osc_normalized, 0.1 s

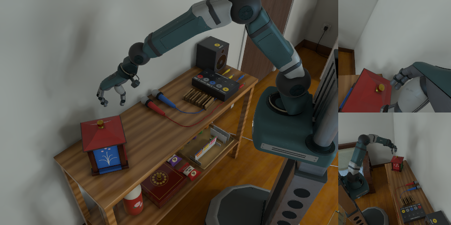R 672 216 347, 1 1 -100, 95 31 1, 46, tips 15 16 125, 24 77 125, 7 77 126. Camera 180 909 1052, 26 -69 -68, -94 -35 -1

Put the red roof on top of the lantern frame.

done
